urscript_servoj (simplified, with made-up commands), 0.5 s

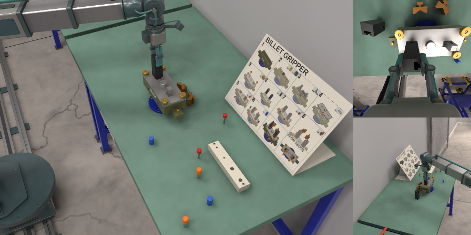R joints 25 96 139 139 0 -96 -24, 714 -313 179, 0 0 -100, -2 -100 0, 32. Torso joints 678. Base. Camera 273 -1321 1027, 32 61 -73, 89 -46 0
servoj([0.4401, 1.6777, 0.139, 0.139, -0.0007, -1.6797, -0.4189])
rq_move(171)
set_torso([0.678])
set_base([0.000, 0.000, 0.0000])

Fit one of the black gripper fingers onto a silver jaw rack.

servoj([0.4401, 1.6665, 0.139, 0.139, -0.0006, -1.6684, -0.4189])
rq_move(196)
